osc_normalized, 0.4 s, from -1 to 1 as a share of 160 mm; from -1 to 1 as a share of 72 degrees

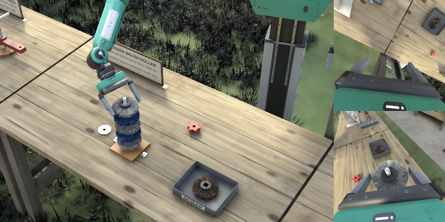R 583 -494 231, 43 67 -61, 84 -54 0, 110. L 475 249 486, 0 0 -100, 0 -100 0, 110. Camera 1862 149 1518, -69 -26 -68, -32 95 -3

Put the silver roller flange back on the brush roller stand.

[-0.063, -0.098, 0.031, 0.000, 0.000, 0.000, -1.00, 0.000, 0.000, 0.000, 0.000, 0.000, 0.000, -1.00]
